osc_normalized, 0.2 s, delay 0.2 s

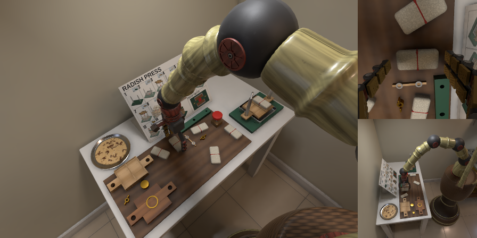R 525 406 47, 0 1 -100, 81 58 0, 101. Camera 47 335 801, 62 6 -78, -1 -100 -8

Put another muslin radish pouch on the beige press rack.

[0.001, -0.001, -0.012, 0.000, 0.000, 0.000, -0.52]
